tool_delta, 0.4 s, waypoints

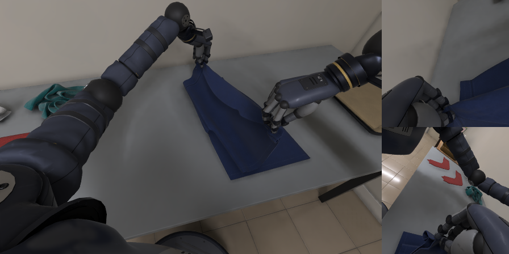R 202 327 260, -14 99 -1, -99 -14 -4, 0, tips 15 49 121, 26 53 125, 3 55 126, -12 49 122, -27 51 109. L 42 401 631, 0 100 0, -67 0 -74, 0, tips 20 -46 123, 20 -60 127, 5 -50 123, -13 -49 122, -27 -52 109. Base. Head 22 52. Camera 1327, 0 79 62, 100 0 0

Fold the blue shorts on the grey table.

R513553482498500498500t504524485i493483492m501489495r500499500l500501500 L483523486500500505500t500471484i500524490m500505497r500500500l500499500 B500500500
